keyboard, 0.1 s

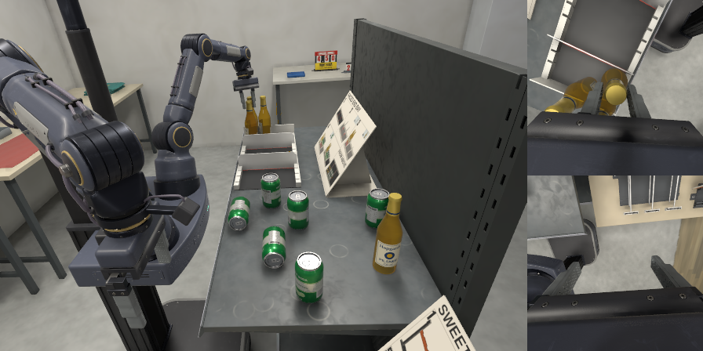R -201 376 337, 0 100 0, -4 0 -100, 110. L -100 447 1428, 8 96 -26, -95 0 -31, 37. Base. Camera 652, -4 50 87, 100 7 0

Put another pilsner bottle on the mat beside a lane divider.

L> f1 z4
